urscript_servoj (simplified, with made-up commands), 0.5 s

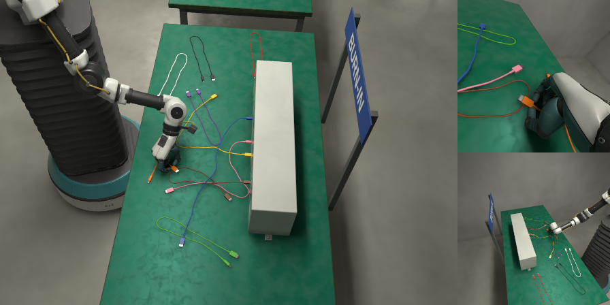R joints 14 25 54 -12 -89 145, 328 -572 -2, 15 -25 -96, -85 -53 0, 6, tips 18 30 108, 19 57 110, 7 45 62, -10 43 56, -22 42 50. Torso joints 439. Base. Camera 272 -1454 1344, 17 55 -82, 97 -25 3
servoj([0.2509, 0.4291, 0.9468, -0.2073, -1.5613, 2.5343])
rq_move(240)
set_thumb([0.018, 0.030, 0.108])
set_index([0.019, 0.057, 0.110])
set_middle([0.007, 0.045, 0.062])
set_ring([-0.010, 0.043, 0.056])
set_little([-0.022, 0.042, 0.050])
set_torso([0.439])
set_base([0.000, 0.000, 0.0000])

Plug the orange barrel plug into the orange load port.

servoj([0.2454, 0.4287, 0.9474, -0.2060, -1.5577, 2.5371])
rq_move(170)
set_thumb([0.015, 0.013, 0.106])
set_index([0.015, 0.077, 0.106])
set_middle([0.007, 0.045, 0.069])
set_ring([-0.010, 0.042, 0.061])
set_little([-0.021, 0.040, 0.058])
set_base([0.000, 0.000, -0.0005])
